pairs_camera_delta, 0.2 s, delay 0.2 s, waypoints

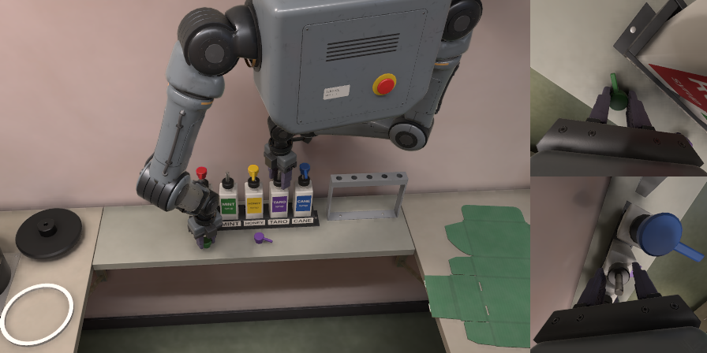R 44 8 1628, 0 71 70, 62 55 -56, 48. L -186 202 1672, -6 65 76, 83 -39 40, 30. Base. Camera 1336, 1 -71 -70

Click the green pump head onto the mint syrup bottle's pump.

R: position x=+0 y=+1 z=+0 rotation rx=-0.2 ry=+28.5 rz=+28.2 grip=-47 | L: position x=+0 y=+0 z=+0 rotation rx=-0.1 ry=+0.2 rz=+0.4 grip=-30 | base forward=+0 left=+0 turn_left=+0.0
